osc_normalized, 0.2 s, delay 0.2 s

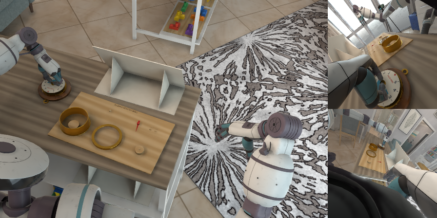R 418 -698 1083, 0 1 -100, 64 77 1, 119, tips 21 -14 152, 30 130 154, 6 130 154. L 858 113 904, 0 -5 -100, 43 90 -4, 3, tips 25 -40 134, 27 -72 136, 9 -55 78. Base. Camera -320 -405 2143, 65 -2 -76, 4 -100 6

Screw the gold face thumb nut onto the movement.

[0.000, 0.000, 0.000, 0.000, 0.000, 0.000, -1.00, 0.000, 0.000, 0.000, 0.000, 0.000, 0.000, 0.000, 0.000, 0.000, -0.013, -0.002, 0.000, 0.001, 0.006, -0.480, 1.00, 0.000, 0.000, 0.000, 0.000, 0.000, 0.000, 0.000, 0.000, 0.000, 0.000, 0.000, 0.000]
